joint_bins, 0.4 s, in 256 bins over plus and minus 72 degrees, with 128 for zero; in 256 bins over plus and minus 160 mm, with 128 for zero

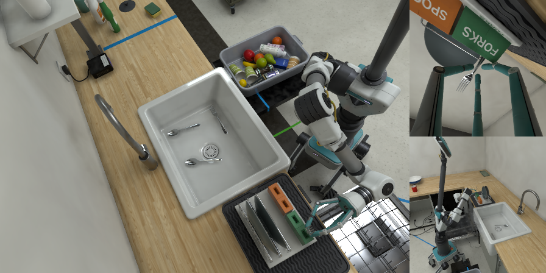R joints 142 -15 -124 106 48 -107 44, 709 155 269, 96 -28 2, 28 96 -6, 22, tips 0 -17 199, 15 9 199, -15 9 200. Torso joints 140. Base. Camera 950 82 1285, -24 -39 -89, -67 73 -14

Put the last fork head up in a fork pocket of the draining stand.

130 127 134 136 133 120 131 32 128 128 128 128 128 128 128 128 128 128 128 128 128
